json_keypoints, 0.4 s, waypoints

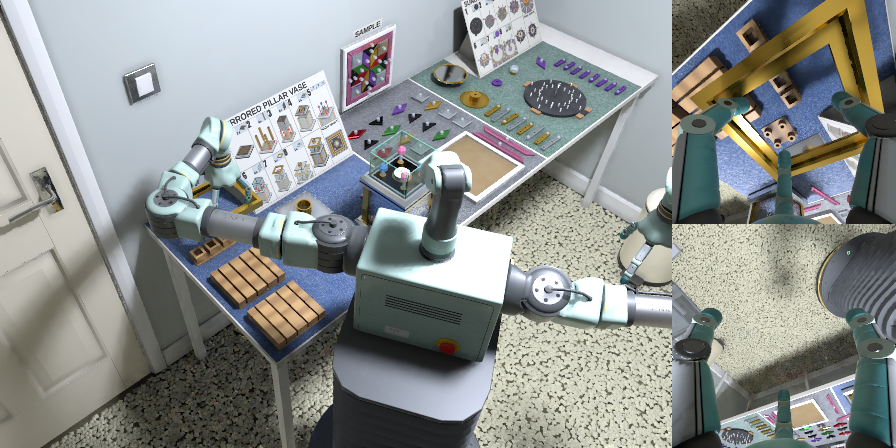R 303 -450 255, 0 0 -100, 0 100 0, 142, tips 0 -82 147, 71 41 147, -71 41 147. L 296 605 133, 1 1 -100, 54 84 1, 98, tips 0 67 147, 45 -26 148, -45 -25 149. Base. Camera -765 -38 1329, 65 20 -73, 30 -95 1
{"right": {"points": [303.4, -449.9, 375.0, 303.2, -531.2, 255.1, 303.2, -369.1, 254.8], "thumb": [0.0, -81.9, 146.7], "index": [70.7, 40.8, 146.7], "middle": [-70.7, 40.8, 146.7]}, "left": {"points": [295.2, 604.5, 252.7, 328.2, 654.8, 133.3, 264.1, 555.8, 132.1], "thumb": [0.0, 66.6, 146.6], "index": [45.5, -25.8, 148.4], "middle": [-45.3, -25.4, 148.8]}, "base": [0.0, 0.0, 0.000]}

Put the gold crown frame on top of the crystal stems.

{"right": {"points": [303.9, -450.3, 374.8, 303.7, -531.4, 254.9, 303.7, -369.3, 254.7], "thumb": [0.0, -81.8, 146.7], "middle": [-70.7, 40.8, 146.8]}, "left": {"points": [319.0, 513.5, 331.3, 380.0, 568.3, 212.0, 259.7, 459.7, 210.6], "thumb": [0.0, 88.2, 140.5], "index": [102.2, -45.2, 124.4], "middle": [-101.9, -45.6, 124.9]}, "base": [0.0, 0.1, 0.000]}
